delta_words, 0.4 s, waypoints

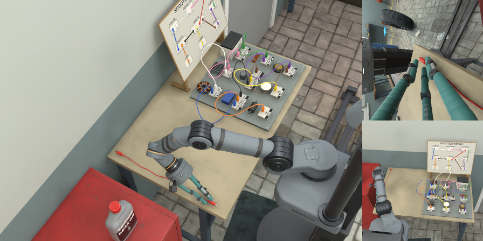R 4 1637 755, 65 64 -41, -73 38 -57, 25. Base. Camera 1653, -5 82 57, 100 6 0

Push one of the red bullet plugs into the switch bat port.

R right 2 down 9 near 2 tipaway 0 close 4 B500500500
